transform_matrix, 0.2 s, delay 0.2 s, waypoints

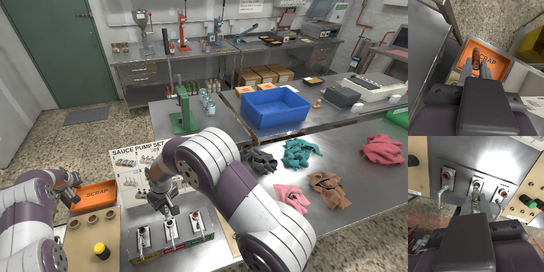R 415 12 1042, 6 3 -100, 49 -87 0, 20. L 676 395 981, 52 17 -84, 31 -95 0, 20. Base. Camera 26 -22 1701, 73 -22 -65, -28 -96 0
right matrix: 0.872 0.485 0.063 0.415 0.484 -0.874 0.034 0.012 0.071 0.000 -0.997 1.042; gripper: 0.020
left matrix: 0.796 0.306 0.523 0.676 0.255 -0.952 0.170 0.395 0.549 -0.002 -0.836 0.981; gripper: 0.020
base: 0.000 0.000 0.000

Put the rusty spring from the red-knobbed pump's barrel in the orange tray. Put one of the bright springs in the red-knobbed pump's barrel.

right matrix: 0.872 0.485 0.062 0.415 0.484 -0.874 0.034 0.012 0.071 0.001 -0.997 1.043; gripper: 0.010
left matrix: 0.770 0.316 0.554 0.686 0.258 -0.949 0.182 0.398 0.583 0.003 -0.812 0.979; gripper: 0.012
